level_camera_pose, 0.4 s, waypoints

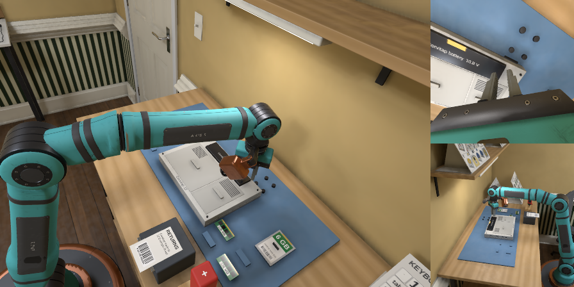R 168 660 583, 0 100 0, 96 0 -29, 21. Base. Camera 743, 6 67 74, 100 -8 0
R542665396500600500596500471021 B500500500

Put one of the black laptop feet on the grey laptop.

R552668401500600500580500440021
